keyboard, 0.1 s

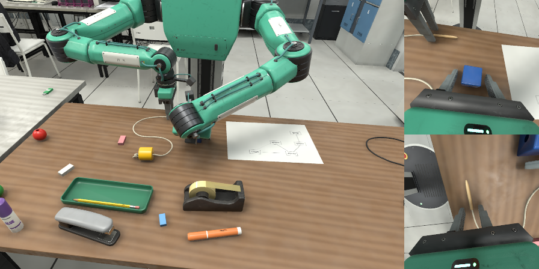R -110 507 787, 4 100 1, -6 1 -100, 32. L -6 503 654, 13 73 67, 98 0 -18, 66. Base. Camera 525, 1 61 79, 100 -2 0

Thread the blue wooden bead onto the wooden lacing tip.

R> f1
